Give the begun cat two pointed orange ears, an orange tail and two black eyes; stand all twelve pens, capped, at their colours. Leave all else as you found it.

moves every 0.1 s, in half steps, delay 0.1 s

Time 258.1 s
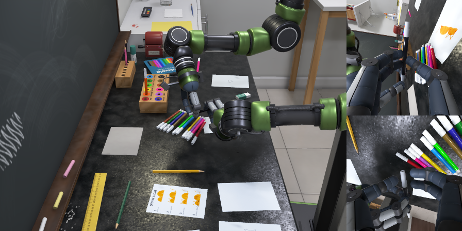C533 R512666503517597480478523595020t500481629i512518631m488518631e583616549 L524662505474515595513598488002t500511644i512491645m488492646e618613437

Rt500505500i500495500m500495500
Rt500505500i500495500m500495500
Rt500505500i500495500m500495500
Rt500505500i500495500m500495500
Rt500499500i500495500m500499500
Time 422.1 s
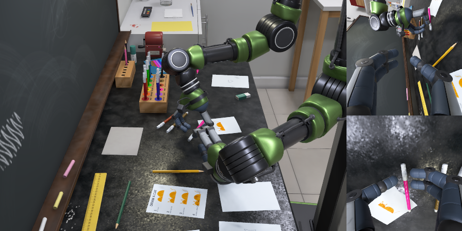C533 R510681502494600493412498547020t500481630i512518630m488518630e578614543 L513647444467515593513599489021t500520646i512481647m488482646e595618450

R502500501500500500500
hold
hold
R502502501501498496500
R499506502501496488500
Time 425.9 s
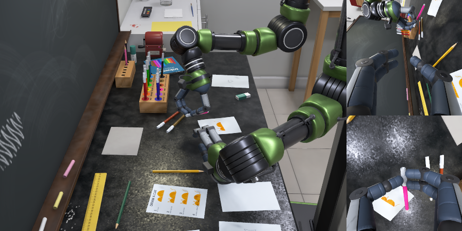C533 R508667508479595475420497560003t500490629i512510630m488510630e588617549 L513647444467515593512599489021t500520646i512481647m488482646e595618450

R470446609444520539500
R470450609448520541500
R470450609451522543500
R468450608454522546500
R469452606457524548500
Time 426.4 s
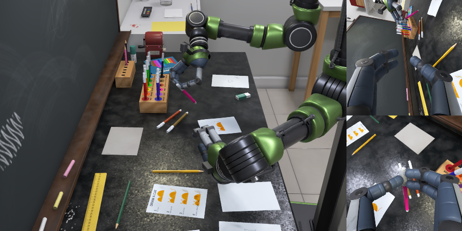C533 R500654531448567447430502571003t500490629i512510630m488510630e600618554 L513647444467515593512599489021t500520646i512481647m488482646e595618450

R469452606459524552500
R470454605462526552500
R467454602467526552500
R466460594471524550500
R457480572478518541500
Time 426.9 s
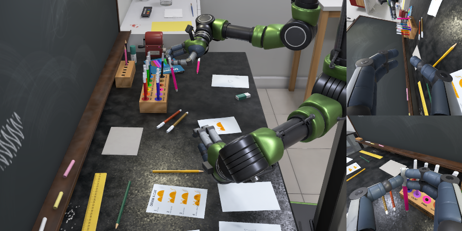C533 R492643554420524445444501583003t500490629i512510630m488510630e600618555 L513647444467515593512599489021t500520646i512481647m488482646e595618450

R449502549485512527500
R452516525492508514500
R466516510496504505500
R483510500
hold
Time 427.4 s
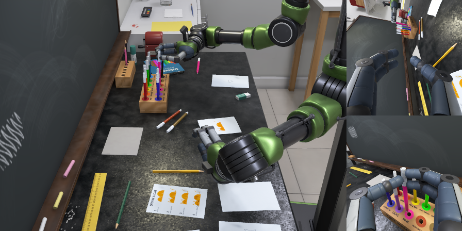C533 R482643563413505450450500587003t500490629i512510630m488510630e592617561 L513647444467515593513599488021t500520646i512481647m488482646e595618450

hold
R503500500
hold
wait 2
R503502502
R505504506
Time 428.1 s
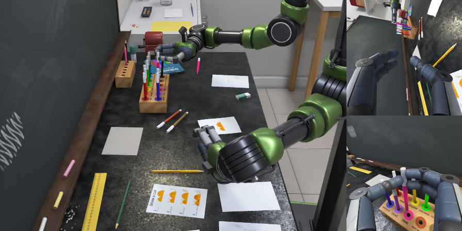C533 R481644563413505450450500587003t500490629i512510630m488510630e591617561 L513647444467515593512599489021t500520646i512481647m488482646e595618450

R507508508
R505510506
R505510504t500501500m500497499
R502508501
R502506501
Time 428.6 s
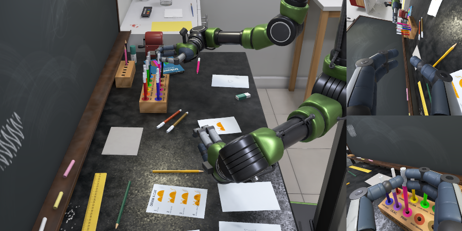C533 R482645564413505450450500587003t500490629i512510630m488510630e590617562 L513647444467515593512599489021t500520646i512481647m488482646e595618450

R500506500
hold
hold
R503498500
hold
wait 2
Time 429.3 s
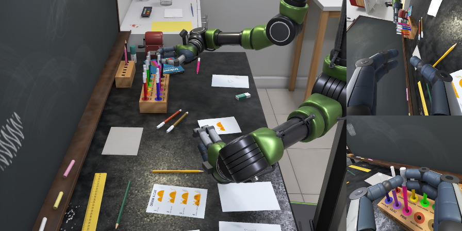C533 R482647564413505450450500587003t500490629i512510630m488509630e590617562 L513647444467515593512599489021t500520646i512481647m488482646e595618450

R505500504499500504500
R508500506498500506500
R514502508497500510500
R517502507495500514500
R518502506494500515500
R518502506495500516500
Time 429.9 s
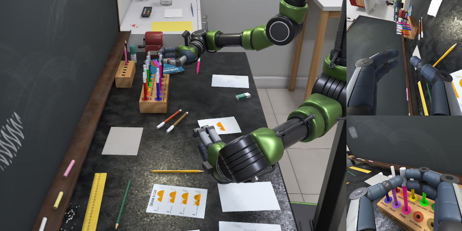C533 R484647566413500450450499587003t500490629i512510630m488509630e590617562 L513647444467515593512599489021t500520646i512481647m488482646e595618450

R516502505495500516500
R516504505495500516500
R515504503495500514500
R512502504496502512500
R507502500
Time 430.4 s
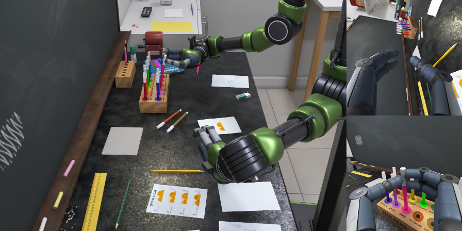C533 R487648567414487451451496587003t500490629i512510630m488509630e589616564 L513647444467515593512599489021t500520646i512481647m488482646e595618450

R500502497
R496502495
R495502496
R497504498
R500506500
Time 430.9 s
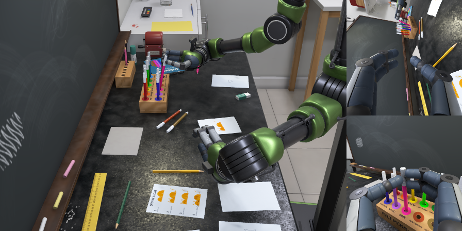C533 R487648567414484451451496587003t500490629i512510630m488509630e588616564 L513647444467515593512599489021t500520646i512481647m488482646e595618450

R501508498t500502500i500498499m500497498
R503508500
hold
Rt500502499
hold
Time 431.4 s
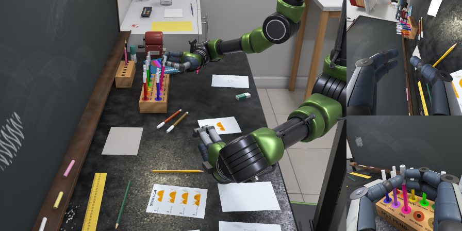C533 R487650566414484451451495587002t500490630i512509630m488509630e588616565 L513647444467515593512599489021t500520646i512481647m488482646e595618450

hold
hold
R503494500
R501492498
R501490498
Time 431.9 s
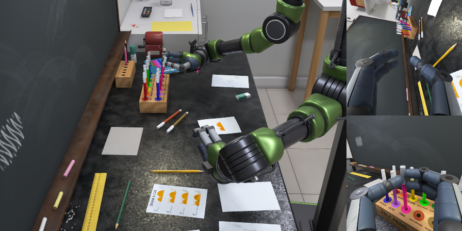C533 R487650566414484451451496587002t500490629i512509630m488509630e588616565 L513647444467515593512599489021t500520646i512481647m488482646e595618450

hold
hold
hold
R508498503498500503500
R511500505497500508500
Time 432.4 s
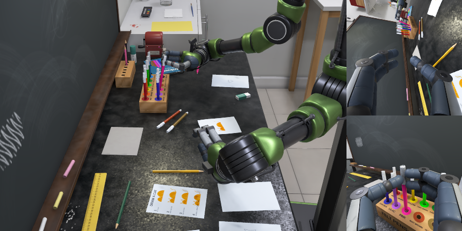C533 R487649566414484451451496587002t500490629i512509630m488509630e588616564 L513647444467515593512599489021t500520646i512481647m488482646e595618450

R506502505
R502504501
R498506499499498502500
R501506498
R501506498
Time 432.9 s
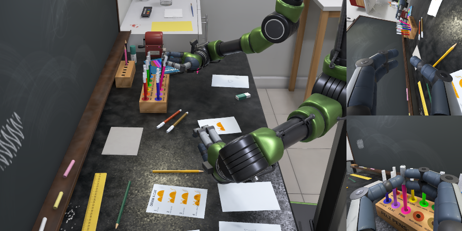C533 R488650567415480451451495587002t500490629i512509630m488509629e587616565 L513647444467515593512599489021t500520646i512481647m488482646e595618450

R503506500
hold
hold
hold
R497500498502502497500
R495498496503502492500
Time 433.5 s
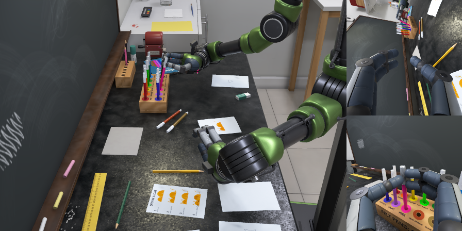C533 R488651567415480451451495587002t500490629i512509630m488509629e586616566 L513647444467515593512599489021t500520646i512481647m488482646e595618450

R494498495505500489500
R495496494505500489500
R492498494507500490500
R492498494505500489500
R492498494507500488500t500503499i500497498m500499500
